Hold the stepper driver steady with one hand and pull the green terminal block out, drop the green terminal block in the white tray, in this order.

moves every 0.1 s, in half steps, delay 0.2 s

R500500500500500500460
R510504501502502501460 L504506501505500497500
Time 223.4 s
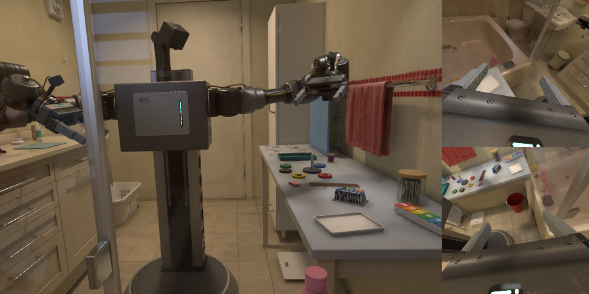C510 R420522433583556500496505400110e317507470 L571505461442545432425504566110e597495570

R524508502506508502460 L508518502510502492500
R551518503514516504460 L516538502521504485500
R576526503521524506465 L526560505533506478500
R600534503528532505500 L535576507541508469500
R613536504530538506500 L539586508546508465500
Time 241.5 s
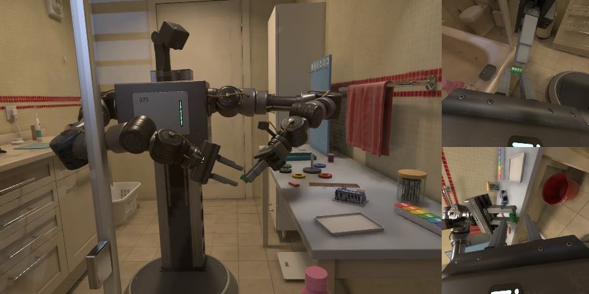C510 R513555440589545513463584460036e394532452 L521558440429556458471531591020e603507522

L618518477503468472500
L620518469503460464500
L618520467504454462500
L615520464502452459500
L613524461500452461500
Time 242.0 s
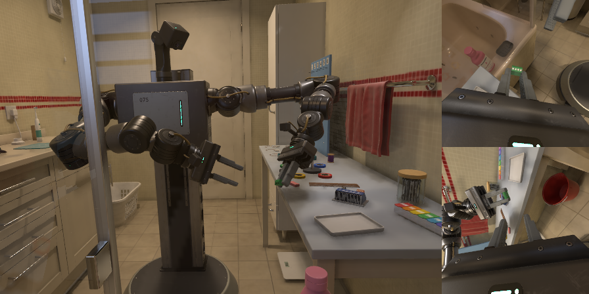C510 R513555440589545513463584460036e394532452 L545561436452569446457535583020e604495528

L612526459500452461500
L608530460499456465500
L603534461498462468500
L587538467498472477500
L566540476500482485500
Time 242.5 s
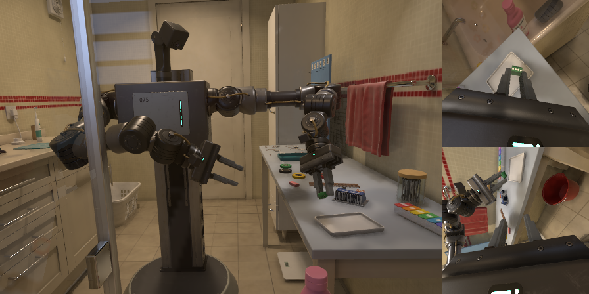C510 R513555440589545513463584460036e394532452 L574568426501577437442552562020e604505523

L541534486500492494500
L518518494
hold
hold
hold
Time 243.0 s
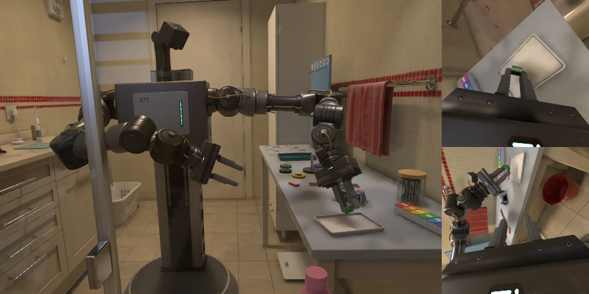C510 R514555440589545513463584460036e394532452 L584575422511577437440556558020e603510522

hold
L500500500
L498504499
L498512499
L498516499
L498516499
L498508499500500500514
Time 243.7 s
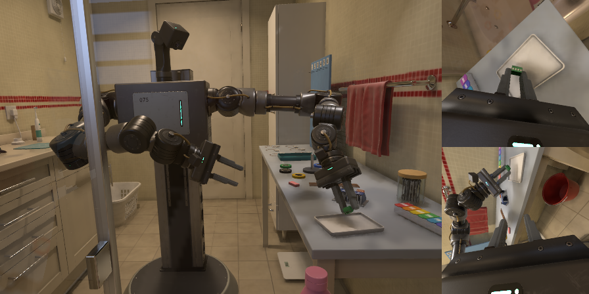C510 R513555440589545513463584460036e394532452 L584576422511577437440556558020e603511521

L499504502500500500511
hold
hold
L499494502
L499488502
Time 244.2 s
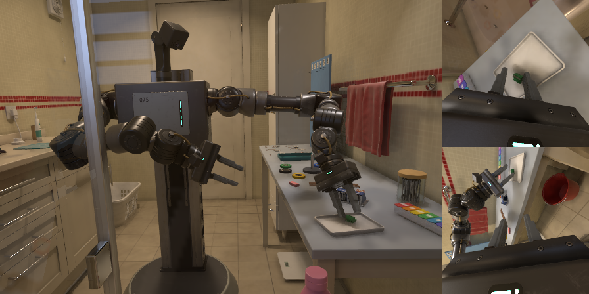C510 R513555440589545513463584460036e394532452 L584578422511577437440556558033e603511521

L498472506
L497458510
L496438515500500500526
L496422524
L495414528
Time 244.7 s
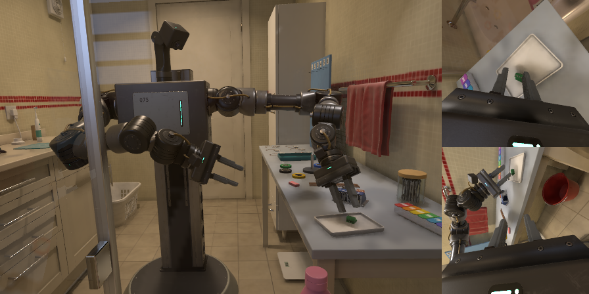C510 R513555440589545513463584460036e394532452 L583572424511577437440556558031e604506523

L495416528
L496424524
L497438520
L496458514
L498478508
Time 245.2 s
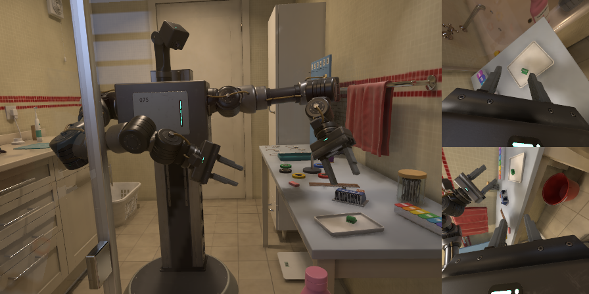C510 R513555440589545513463584460036e394532452 L582553430511577437440556558057e604493528

L499494502
hold
hold
hold
hold
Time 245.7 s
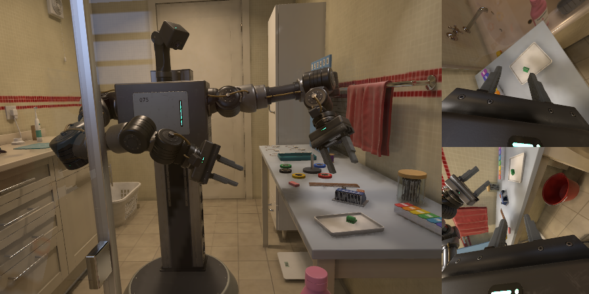C510 R513555440589545513463584460036e394532452 L582549431511577437440556558057e603492529

hold
hold
hold
hold
hold
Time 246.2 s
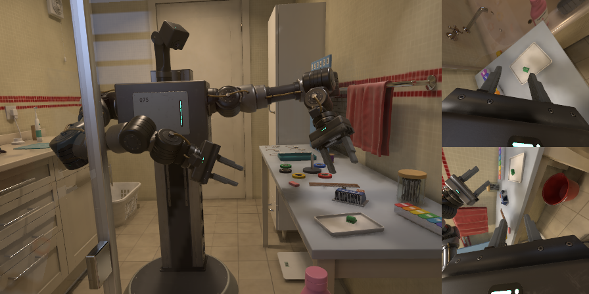C510 R513555440589545513463584460036e394532452 L582549431511577437440556558057e603492529

hold
hold
hold
hold
hold
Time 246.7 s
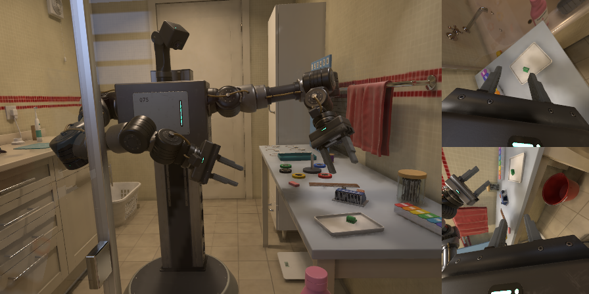C510 R513555440589545513463584460036e394532452 L582549431511577437440556558057e603492529

done
